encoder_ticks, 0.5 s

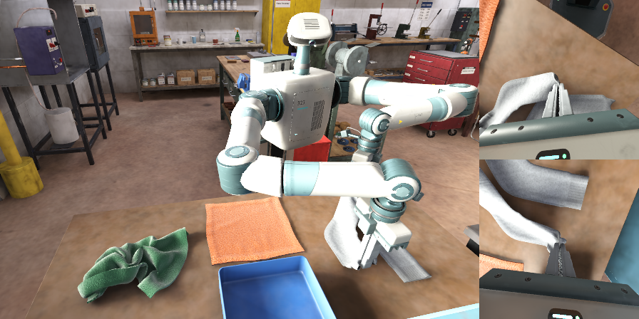R joints 88 42 -82 89 -88 98 -26, 648 -276 925, -7 3 -100, 95 -29 -7, 3. L joints 98 12 -94 119 93 -81 -55, 440 -52 924, 3 -7 -100, -32 95 -8, 3. Torso joints 643. Base. Camera 913 -809 1499, -75 45 -49, 52 86 0
3046,2529,1116,3064,1047,3162,1755,3,3161,2188,980,3406,3101,1127,1427,3,643,0,0,2048

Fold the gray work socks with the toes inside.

3061,2403,1118,2977,1049,3169,1810,0,3165,2343,990,3440,3124,1105,1296,1,643,0,0,2048
